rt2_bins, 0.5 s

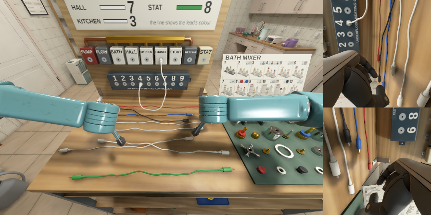R 535 -234 79, 15 -69 -71, 98 19 2, 12, tips 17 28 106, 18 66 108, 6 43 74. L 500 243 73, 12 68 -72, -98 20 2, 11, tips 18 -28 106, 17 -66 108, 6 -43 74. Base. Head 0 41. Camera 198 0 414, 75 0 -66, 0 -100 0

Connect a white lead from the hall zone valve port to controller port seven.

0 136 112 100 127 127 93 225 128 128 128 128 128 128 128 128 128 164 135 105 131 128 162 224 128 128 128 128 128 128 128 128 128 128 128 128 128 128
